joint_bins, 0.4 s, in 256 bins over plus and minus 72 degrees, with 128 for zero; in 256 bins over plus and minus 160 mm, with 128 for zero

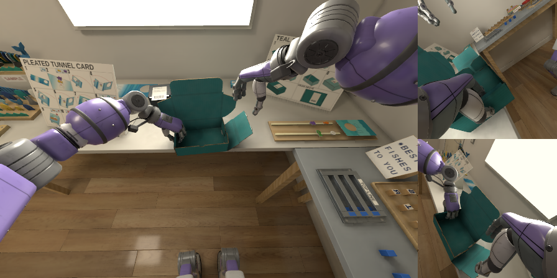R joints 105 59 -74 123 70 -70 36, 477 -140 1055, 0 0 -100, 87 49 0, 65, tips 15 7 124, 21 87 125, 4 87 126, -12 87 122. L joints 80 36 -69 74 99 -64 -67, 518 112 835, 1 -1 -100, 2 100 -1, 3, tips 18 -39 123, 19 -57 125, 4 -56 124, -13 -56 121. Torso joints 453. Base. Camera 148 -5 1329, 59 -4 -80, -7 -100 0

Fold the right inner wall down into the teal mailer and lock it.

114 148 128 118 155 150 64 172 128 128 128 128 128 128 128 128 128 128 128 128 128 128 128 128 128 128 128 0 128 128 128 128 128 128 128 128 128 128 128 128 128 128 128 128
